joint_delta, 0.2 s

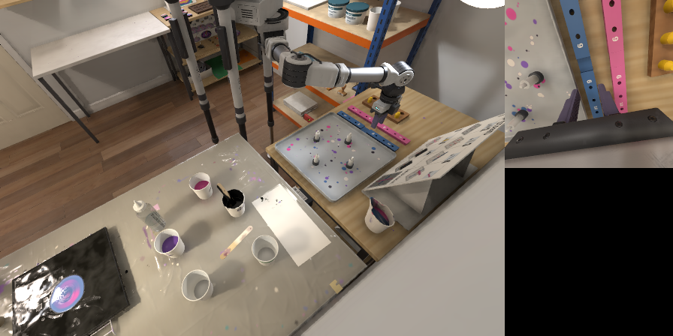R joints 55 99 -98 96 -81 81 -116, 770 -70 75, 0 1 -100, 42 91 1, 35. Torso joints 558. Base. Camera 750 -942 774, -37 48 -79, 85 51 -9

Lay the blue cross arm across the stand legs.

R498485484503484486505500 B500500500
